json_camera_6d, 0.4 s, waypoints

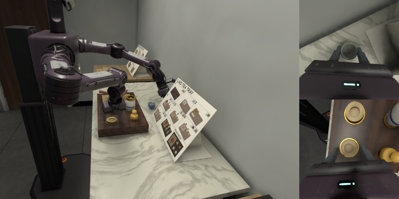R -204 99 956, -25 68 69, 87 -15 47, 73. L 141 24 1263, 39 88 28, -26 40 -88, 51. Base. Camera 596, 7 -90 -43
{"right": {"position": [-0.204, 0.099, 0.956], "rotation": [-0.422, -0.717, 0.554, 0.872, -0.154, 0.465], "gripper": 0.073}, "left": {"position": [0.141, 0.024, 1.263], "rotation": [0.883, -0.268, -0.386, -0.262, 0.401, -0.878], "gripper": 0.051}, "base": [0.000, 0.000, 0.000]}

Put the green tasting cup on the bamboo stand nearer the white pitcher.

{"right": {"position": [-0.155, 0.080, 0.912], "rotation": [-0.019, -0.748, 0.663, 0.997, 0.039, 0.073], "gripper": 0.073}, "left": {"position": [0.017, -0.039, 1.232], "rotation": [0.732, -0.148, -0.665, -0.606, 0.305, -0.735], "gripper": 0.041}, "base": [0.000, 0.000, 0.000]}
